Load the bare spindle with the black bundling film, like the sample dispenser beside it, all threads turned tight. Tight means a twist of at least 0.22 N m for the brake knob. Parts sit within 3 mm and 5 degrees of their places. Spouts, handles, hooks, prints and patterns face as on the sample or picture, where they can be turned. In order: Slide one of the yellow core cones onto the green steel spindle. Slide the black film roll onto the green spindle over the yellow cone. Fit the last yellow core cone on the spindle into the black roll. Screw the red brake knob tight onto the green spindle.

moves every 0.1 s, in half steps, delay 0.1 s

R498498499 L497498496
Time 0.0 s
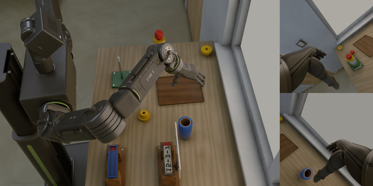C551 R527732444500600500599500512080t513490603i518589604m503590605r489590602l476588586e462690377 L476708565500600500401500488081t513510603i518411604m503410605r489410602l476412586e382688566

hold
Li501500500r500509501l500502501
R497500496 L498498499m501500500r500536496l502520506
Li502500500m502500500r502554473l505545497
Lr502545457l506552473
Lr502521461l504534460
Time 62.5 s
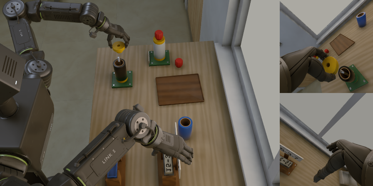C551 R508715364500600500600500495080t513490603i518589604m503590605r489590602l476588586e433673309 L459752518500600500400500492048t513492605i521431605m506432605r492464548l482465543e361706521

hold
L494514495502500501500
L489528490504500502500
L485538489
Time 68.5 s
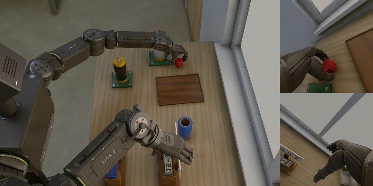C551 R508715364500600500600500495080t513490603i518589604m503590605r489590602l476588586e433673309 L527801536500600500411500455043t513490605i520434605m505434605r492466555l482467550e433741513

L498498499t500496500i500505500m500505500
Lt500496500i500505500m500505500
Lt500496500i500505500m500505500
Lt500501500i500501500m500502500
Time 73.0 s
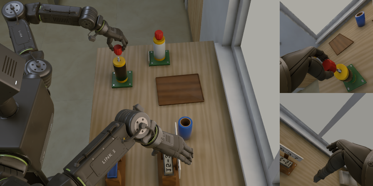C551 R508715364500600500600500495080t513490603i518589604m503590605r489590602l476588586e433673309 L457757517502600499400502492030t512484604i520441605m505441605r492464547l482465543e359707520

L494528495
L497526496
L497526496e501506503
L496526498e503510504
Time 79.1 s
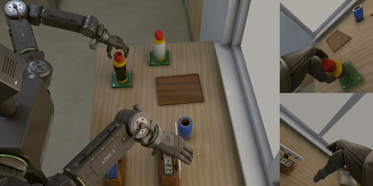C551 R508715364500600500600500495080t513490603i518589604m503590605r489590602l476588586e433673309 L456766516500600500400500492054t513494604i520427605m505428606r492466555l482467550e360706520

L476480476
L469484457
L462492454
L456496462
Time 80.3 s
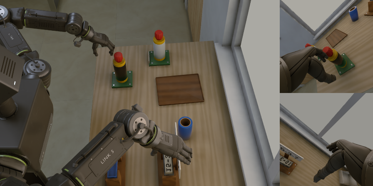C551 R508714364500600500600500495080t513490603i518589604m503590605r489590602l476588586e433673309 L442764521500600500400500492051t513494604i520428605m505433604r492466555l482467550e346704512

L576502474m501495501
L562508438503496499500e562504533
L537508440502472501500e543502522
L518504462501450498500e526508515
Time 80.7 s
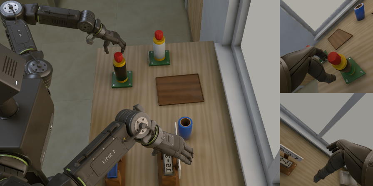C551 R508715364500600500600500495080t513490603i518589604m503590605r489590602l476588586e433673309 L455765519499600500400499491054t513494604i520428605m506428605r492466555l482467550e360705520

L507500486501452498500e518502508
Le511504505
L499498497
L499498497500496500500
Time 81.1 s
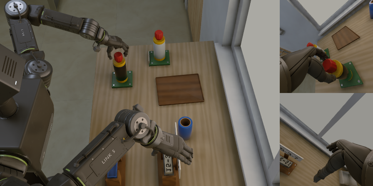C551 R508715364500600500600500495080t513490603i518589604m503590605r489590602l476588586e433673309 L457766516500600500405500469054t513494604i520428605m506428605r492466555l482467550e361706521

hold
hold
L496498498
Le504484497
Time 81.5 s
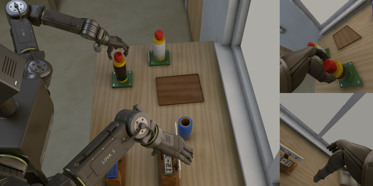C551 R508715364500600500600500495080t513490603i518589604m503590605r489590602l476588586e433673309 L457766516500600500405500468054t513494604i520428605m506428605r492466555l482467550e362706521

Le512456493
Le519430487
Le528414482
Le535408477
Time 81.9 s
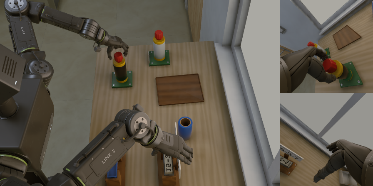C551 R508715364500600500600500495080t513490603i518589604m503590605r489590602l476588586e433673309 L456766516500600500405500467054t513494604i520428605m506428605r492466555l482467550e363700520

Le541406473
Le548408469
Le551412466
L498498499e555420464
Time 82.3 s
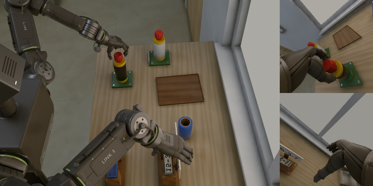C551 R508715364500600500600500495080t513490603i518589604m503590605r489590602l476588586e433673309 L457766516499600500405500467054t513494604i520428605m506428605r492466555l482467550e369685516

Le555428464
Le552438465
Le548448467
Le545458470
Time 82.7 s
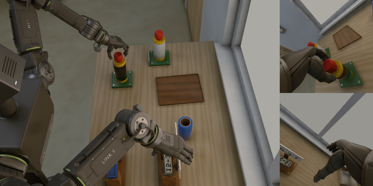C551 R508715364500600500600500495080t513490603i518589604m503590605r489590602l476588586e433673309 L457766516500600500405500468054t513494604i520428605m506428605r492466555l482467550e380671509

Le539466474
Lt500496500i500503500m500503500e533474478
L497498496501502498500t500494500i500505500m500505500
L497498496501504498500i500505500
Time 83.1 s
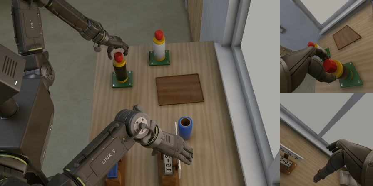C551 R508715364500600500600500495080t513490603i518589604m503590605r489590602l476588586e433673309 L457766516500600500405500468051t513493604i520429605m506429605r492466555l482467550e384667505

L496498498500506500500t500495500i500505500m500505500
L498498499500508500500t500496500i500505500m500505500
L498498499500508500500t500496500i500505500m500505500
L498498499500508500500t500496500i500505500m500505500
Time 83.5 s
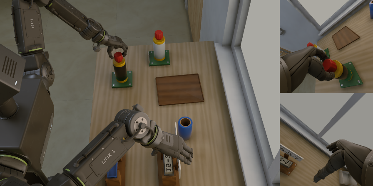C551 R508715364500600500600500495080t513490603i518589604m503590605r489590602l476588586e433673309 L457766516500600500404500471039t513487604i520435605m506435605r492466555l482467550e385666505

L498500499500508500500t500496500i500505500m500505500
L498500499500508500500t500496500i501500500m500505500
L496498498500506500500i500502499m500502499
L496498498500512500500t501483496i499508498m499507497r500500498l501500498
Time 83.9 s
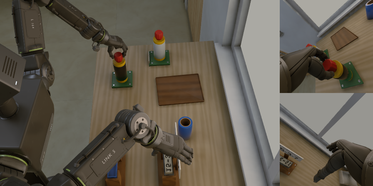C551 R508715364500600500600500495080t513490603i518589604m503590605r489590602l476588586e433673309 L457766516500600500403500475033t513484605i520438605m506439606r492466555l482467550e385666505

L498498499500540500500t502472491i498515496m499513495
L499498497500570500500r500500497e511508510
L499498497500596500500t501473491i499516496m500514495l500500498
L496498498500606500500t502471490i499516496r500500498
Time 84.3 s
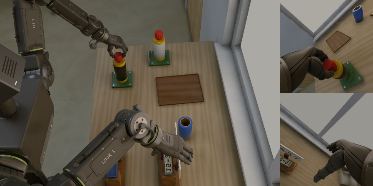C551 R508715364500600500600500495080t513490603i518589604m503590605r489590602l476588586e433673309 L457766516500600500400500499030t514483604i519439605m505441605r492466553l482467548e386666505

L496498498500610500500t502468488i499517496m500514495r500500498l500500498e528528529
L496498498500610500500r500500498l501500498
L496498498500610500500r500500498
L496498498500610500500r500500498l500499498
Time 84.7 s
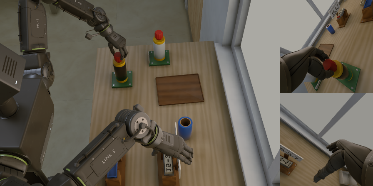C551 R508715364500600500600500495080t513490603i518589604m503590605r489590602l476588586e433673309 L457766516500600500418500557029t513482604i521439605m505441605r492466551l482467546e390670509

L495498497500610500500
L495498497500610500500
L495498497500610500500t501470489i497518495r500499498l500499499
L495498497499610502500e563538516
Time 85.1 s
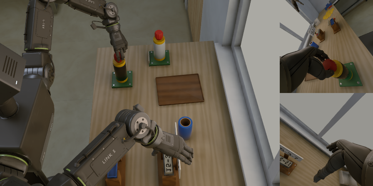C551 R508715364500600500600500495080t513490603i518589604m503590605r489590602l476588586e433673309 L457766516501600500467500594029t515481604i521439605m504440605r492466549l482466544e397677514

L495498497499610502500
L494498499501606503500e570522497
L494498499500588500500t495470489r499499499l500500499e568504483
L491498500500566500500e569482466
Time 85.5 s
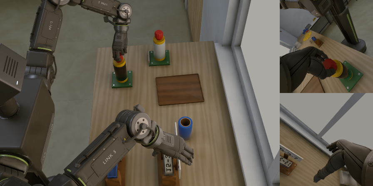C551 R509715364500600500600500495080t513490603i518589604m503590605r489590602l476588586e433673309 L458766516500600500526500597028t520481604i519438606m503442605r492465548l482465543e406683516

L491498500500550500500t490471489e573468452
L494498499500484500500e487508509
Lt487472488i499520494r500499500
hold
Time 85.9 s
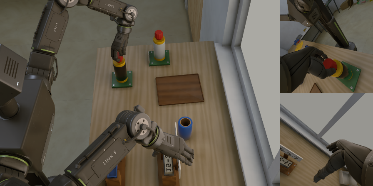C551 R509715364500600500600500495080t513490603i518589604m503590605r489590602l476588586e432673309 L458766516500600500540500592028t520480604i519438606m503442605r491465547l482465543e415680512

hold
L496498498502498501500t490471489m503515494
Lt495485496i500510498m501508497
L496496498t501500500i500500501m499500500
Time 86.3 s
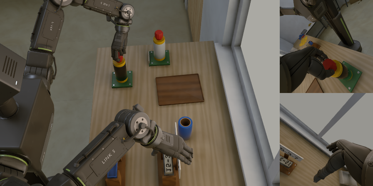C551 R508715364500600500600500495080t513490603i518589604m503590605r489590602l476588586e433673309 L457766516500600499532500595029t516481604i519438605m503440605r491464547l482465543e409683516

L496488498t500501500i500499500m499499500
L496478498t500501500i500498500m500498500
L495462496500496500500t499502500m500498500
L494448493500490500500t500502500i500498500m500498500
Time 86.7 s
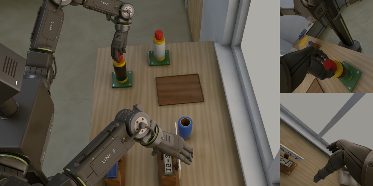C551 R508715364500600500600500495080t513490603i518589604m503590605r489590602l476588586e433673309 L457764516500600500532500595034t517483604i519435606m502438606r491464547l482465543e409682515

L490444489500482500500t498509500i500493500m501492500r500502502l500501503e480460477
L482448481500472500500t497510500i500491500m502490500r500502503
L476458476502462501500t497508500i501494500m503493500r500502506l501502505
L472468471500458500500t497504500
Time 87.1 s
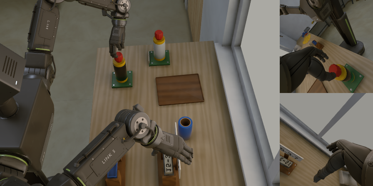C551 R508715364500600500600500495080t513490603i518589604m503590605r489590602l476588586e433673309 L455755514501600500519500598051t515492604i519428606m504429606r491466550l482466546e404674511

L470476470500456500500i501500500l500500503
L468484470500456500500r500500502l500500501e441476485
L467488467499456502500r500500502l500500501e434484491
L465492466499456502500l501500501e427490495
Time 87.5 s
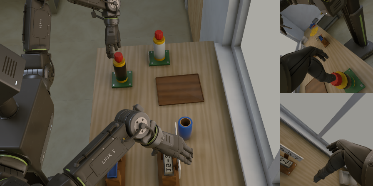C551 R508715364500600500600500495080t513490603i518589604m503590605r489590602l476588586e433673309 L451752510500600501497499600053t513494604i520427606m505428606r491466554l482467548e397670508

L465492466499458502500e428494493
L467494467500464500500r500500501l500500501e431496492
L470494470500470500500l500500501e440500492
L475494473500478500500e451500492
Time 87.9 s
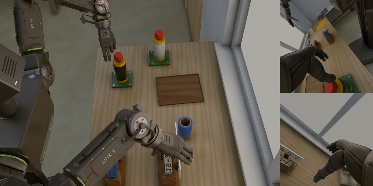C551 R508715364500600500600500495080t513490603i518589604m503590605r489590602l476588586e433673309 L446751505500600501475499597053t513494604i520427606m505428606r491466555l482467550e385668507

L481496480500484500500e465500495
Le481500498
hold
hold
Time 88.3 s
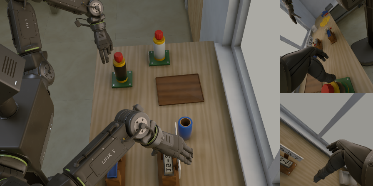C551 R508715364500600500600500495080t513490603i518589604m503590605r489590602l476588586e433673309 L443751502500600501466499594053t513494604i520427606m505428606r491466555l482467550e378668506

hold
hold
hold
hold
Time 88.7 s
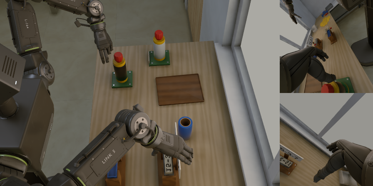C551 R508715364500600500600500495080t513490603i518589604m503590605r489590602l476588586e433673309 L443751502500600501466499594053t513494604i520427606m505428606r491466555l482467550e378668506

hold
hold
hold
hold
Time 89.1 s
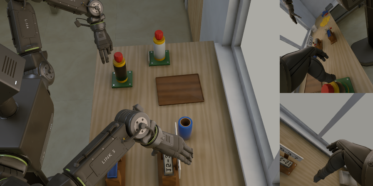C551 R508715364500600500600500495080t513490603i518589604m503590605r489590602l476588586e433673309 L443751502500600501466499594053t513494604i520427606m505428606r491466555l482467550e378668506

done
